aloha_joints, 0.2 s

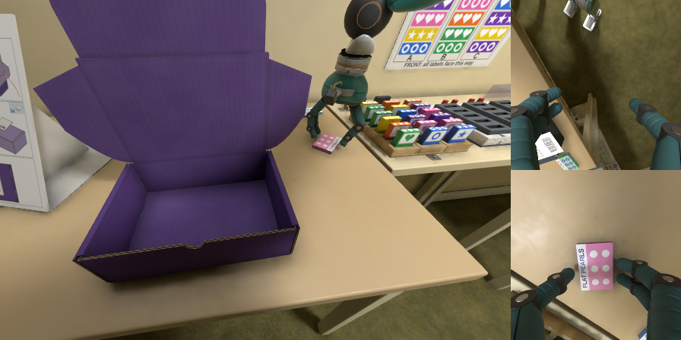R joints 38 92 -58 106 84 -59 16, 347 -468 788, 1 0 -100, 98 18 1, 55, tips 0 -37 145, 12 35 146, -12 35 146. L joints 49 89 -41 130 90 -86 -6, 328 326 926, -2 1 -100, -50 86 2, 90, tips 0 54 146, 12 -53 146, -12 -54 146. Torso joints 477. Base. Head -42 42. Camera 170 -56 1037, 55 -50 -67, -67 -74 0
[0.850, 1.550, -0.721, 2.263, 1.563, -1.506, -0.103, 0.72, 0.000, 0.054, 0.146, 0.012, -0.053, 0.146, -0.012, -0.054, 0.146, 0.665, 1.604, -1.012, 1.845, 1.471, -1.024, 0.277, 0.44, 0.000, -0.037, 0.145, 0.012, 0.035, 0.146, -0.012, 0.035, 0.146, 0.477, 0.000, 0.000, 0.000, -0.734, 0.733]

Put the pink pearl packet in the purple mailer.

[0.850, 1.550, -0.721, 2.263, 1.563, -1.506, -0.103, 0.72, 0.000, 0.055, 0.146, 0.012, -0.053, 0.146, -0.012, -0.054, 0.146, 0.660, 1.592, -1.016, 1.835, 1.460, -1.018, 0.279, 0.43, 0.000, -0.039, 0.145, 0.012, 0.038, 0.146, -0.012, 0.038, 0.146, 0.477, 0.000, 0.000, 0.000, -0.732, 0.733]
